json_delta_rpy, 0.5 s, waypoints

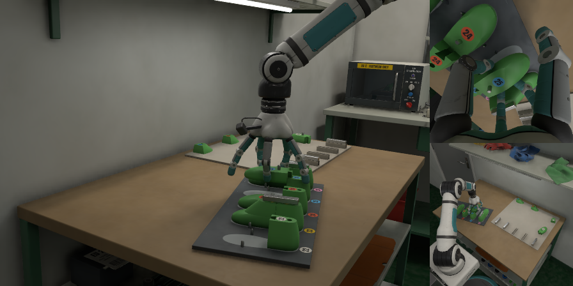R 574 366 70, -1 -1 -100, 28 -96 0, 52, tips 0 -35 147, 89 -29 145, 20 26 146, -21 27 147, -89 -29 145. Base. Camera 135 1314 385, 52 -82 -23, -84 -54 3

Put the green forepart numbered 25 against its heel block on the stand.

{"arm": {"position": {"x": -1.2, "y": 0.4, "z": -37.6}, "rotation": {"roll": -0.2, "pitch": -0.3, "yaw": 0.0}, "grip": 0.24, "thumb": {"thumb_x": 0.0, "thumb_y": 14.5, "thumb_z": -5.5}, "index": {"index_x": 0.4, "index_y": -0.2, "index_z": 0.0}, "middle": {"middle_x": -2.0, "middle_y": -9.1, "middle_z": -3.0}, "ring": {"ring_x": 3.5, "ring_y": -11.5, "ring_z": -3.9}, "little": {"little_x": -0.6, "little_y": -0.2, "little_z": -0.1}}, "base": {"forward": -0.1, "left": -0.1, "turn_left": 0.0}}
